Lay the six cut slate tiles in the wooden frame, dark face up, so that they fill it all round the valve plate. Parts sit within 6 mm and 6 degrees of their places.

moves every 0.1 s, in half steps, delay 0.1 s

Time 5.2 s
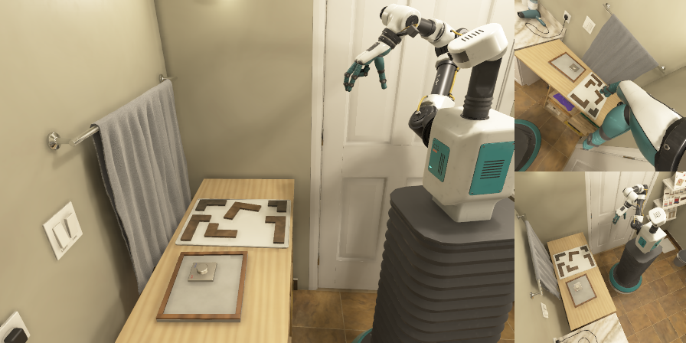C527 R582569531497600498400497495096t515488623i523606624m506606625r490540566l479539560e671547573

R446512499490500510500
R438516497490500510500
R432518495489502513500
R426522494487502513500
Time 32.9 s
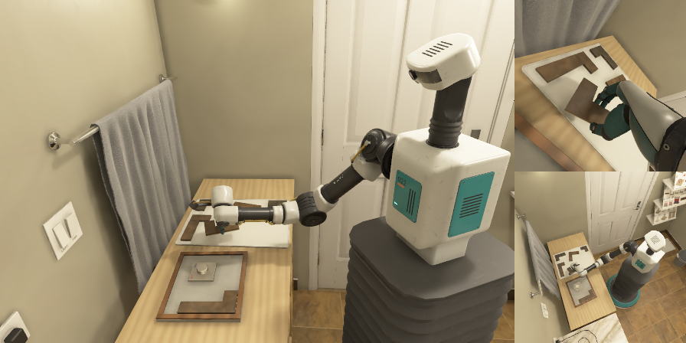C527 R450698525500600500476500597037t514519624i525571626m507571625r490541557l479541552e536665499

R528498421498430500500
R528496421498430502500
R528496421498432502500r500501499
R526496421498432502500
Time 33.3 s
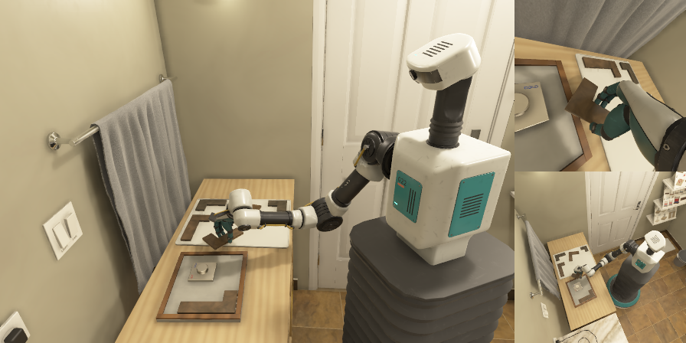C527 R456698508500600499432501574037t515519624i525571626m507571625r490541557l478542551e550673501

R526498421498432502500
R524504423498434502500
R525512427498436502500
R519520441498450500500
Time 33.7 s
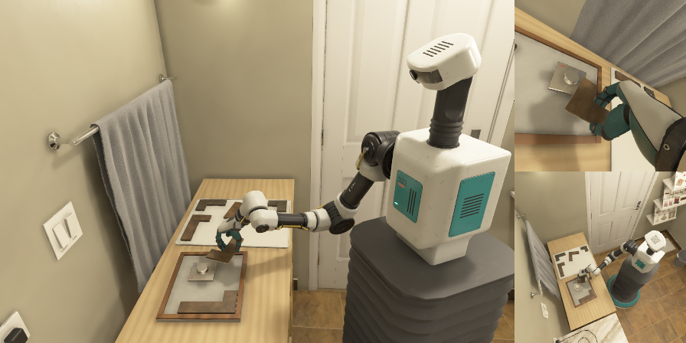C527 R461699492500600499406500533037t515519624i525571626m507571625r490542556l478542551e560676501

R512524459498466500500
R507522478498480500500
R504516490
R502508496
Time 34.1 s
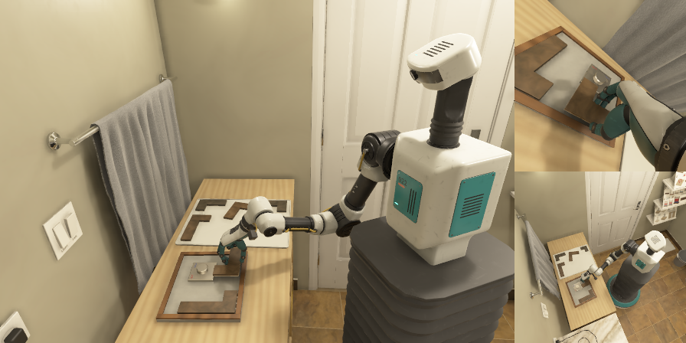C527 R464704483500600498400500506037t515519624i525571626m507571625r490542556l478542551e564678499

hold
hold
hold
R500500500498502502500
R498504500
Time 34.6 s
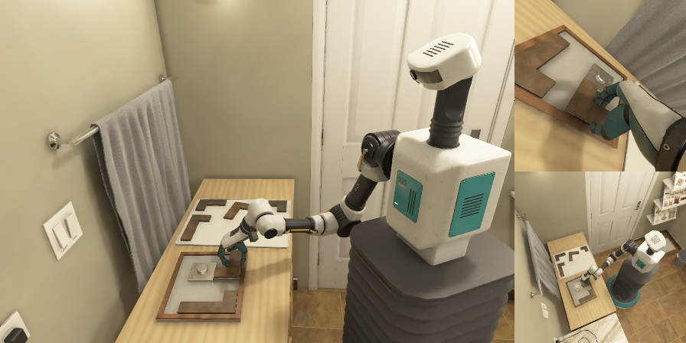C527 R465705483500600498400500506037t515519624i525571626m507571625r490542556l478542551e565678499

R500508500t506539486r500501500
R500508498
hold
R502500500
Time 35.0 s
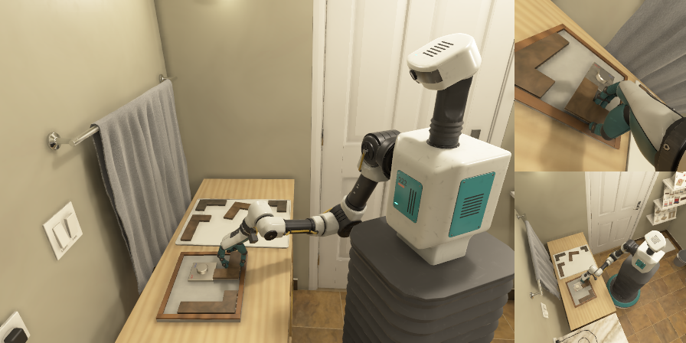C527 R464707483499600497400499506037t515519624i525571626m507571625r490543556l478542551e565678499

hold
hold
hold
hold
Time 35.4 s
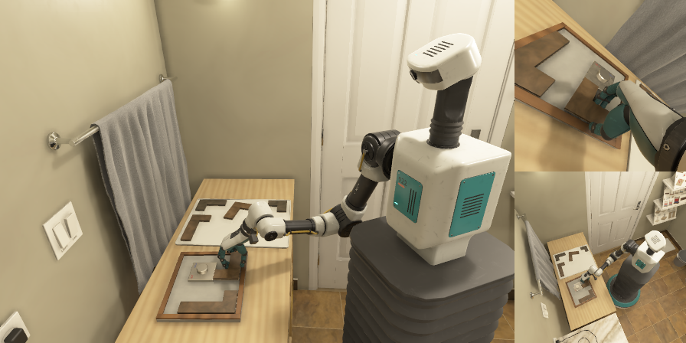C527 R464708483499600497400499506037t516519625i525571626m507571625r490543556l478542551e566678499

R500494496
hold
hold
hold
R500500500t502521496i498489498m499490497
